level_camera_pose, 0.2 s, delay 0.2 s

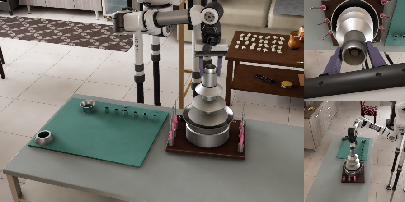R 186 720 1350, 1 100 0, -100 1 6, 51. Base. Camera 1024, -2 53 85, 100 4 0
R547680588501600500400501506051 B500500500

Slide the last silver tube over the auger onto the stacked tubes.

R547681587501600500400501506066
